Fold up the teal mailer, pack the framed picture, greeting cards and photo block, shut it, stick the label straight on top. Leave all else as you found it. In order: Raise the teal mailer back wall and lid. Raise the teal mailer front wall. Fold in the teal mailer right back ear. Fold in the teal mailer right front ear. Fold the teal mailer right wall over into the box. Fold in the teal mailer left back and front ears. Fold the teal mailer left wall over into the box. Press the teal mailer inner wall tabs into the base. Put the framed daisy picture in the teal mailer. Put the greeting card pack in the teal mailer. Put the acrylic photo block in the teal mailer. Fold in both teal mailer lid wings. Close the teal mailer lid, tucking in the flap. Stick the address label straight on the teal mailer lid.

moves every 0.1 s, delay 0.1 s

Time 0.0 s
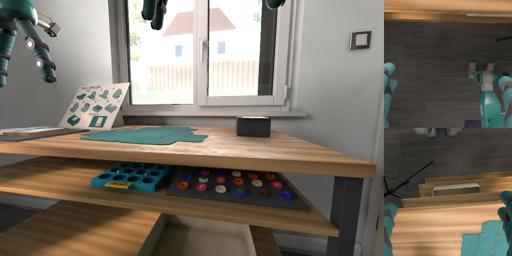C506 R506467298500600500402500521126t500425646i512574647m488574647e579424283 L422483319499600501598501478126t500575645i512426647m488426647e383424255 E513506

hold
E490499
E466495
E433491
E401487
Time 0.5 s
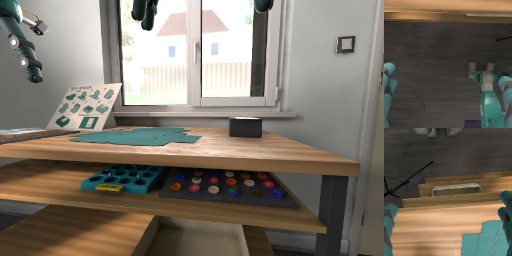C506 R503467298500600500401500517126t500425646i512574647m488574647e576424286 L418483315499600500598501482126t500575645i512426647m488426647e381424250 E510506

E379484
E372483
E383484
E410488
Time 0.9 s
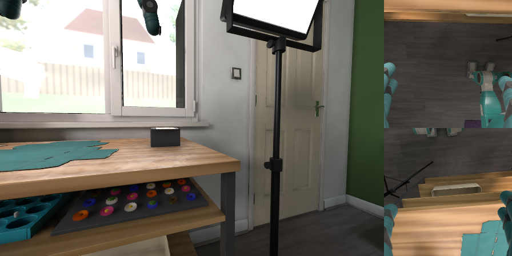C502 R467469289500600500406500465126t500425646i512574647m488574647e536426316 L385485261499600500594501534126t500575645i512426647m488426647e386426186 E480502

E446493
hold
hold
hold
